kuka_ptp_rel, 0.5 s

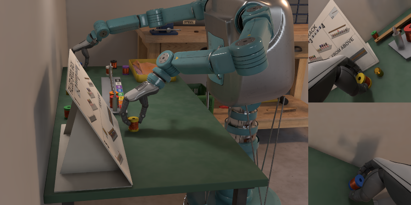R joints 81 43 -78 53 48 -50 51, 703 -449 33, 7 -3 -100, 89 -46 7, 51, tips 15 14 124, 21 79 126, 4 80 125. L joints 80 66 -90 118 31 -66 82, 527 315 36, 7 2 -100, -97 -24 -7, 27, tips 15 -26 124, 21 -68 125, 4 -69 125. Torso joints 230. Base. Camera 691 1512 535, -18 -92 -34, -98 18 3

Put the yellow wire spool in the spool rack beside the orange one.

R: PTP_REL {A1 -0.24, A2 -0.29, A3 -0.04, A4 -0.57, A5 0.05, A6 0.36, A7 -0.14}
L: PTP_REL {A1 6.50, A2 1.30, A3 1.97, A4 4.49, A5 7.47, A6 -5.50, A7 -3.34}
L: GRIP(12.3)
L: SET_thumb({thumb_x 0.7, thumb_y -2.1, thumb_z -0.3})
L: SET_index({index_x -0.4, index_y 2.3, index_z -0.8})
SET_torso({t1 1.9})
